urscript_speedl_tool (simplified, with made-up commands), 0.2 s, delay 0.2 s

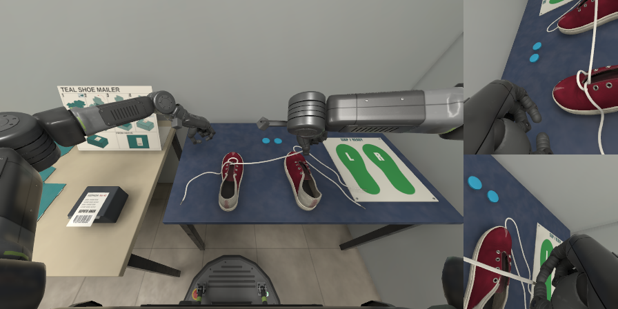R 243 368 336, 34 93 -15, 40 0 92, 0, tips 17 39 107, 19 51 109, 7 44 68, -10 41 60, -21 40 54. L -116 452 460, 4 100 -7, -88 0 -47, 5, tips 17 -32 106, 18 -62 108, 6 -43 74, -10 -40 66, -21 -39 60. Base. Head 0 46. Camera 603, 0 75 66, 100 0 0

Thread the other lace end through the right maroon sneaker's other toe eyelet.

right: speedl(in_tool([-0.029, -0.010, -0.004, 0.02, 0.00, 0.04]), a=5)
right: rq_move(255)
right: set_thumb([0.000, 0.000, 0.000])
right: set_index([0.000, 0.000, 0.000])
right: set_middle([0.000, 0.000, 0.000])
right: set_ring([0.000, 0.000, 0.000])
right: set_little([0.000, 0.000, 0.000])
left: speedl(in_tool([0.000, 0.000, 0.000, 0.00, 0.00, 0.00]), a=5)
left: rq_move(240)
left: set_thumb([0.000, 0.000, 0.000])
left: set_index([0.000, 0.000, 0.000])
left: set_middle([0.000, 0.000, 0.000])
left: set_ring([0.000, 0.000, 0.000])
left: set_little([0.000, 0.000, 0.000])
set_base([0.000, 0.000, 0.00])
set_head([0.00, 0.00])
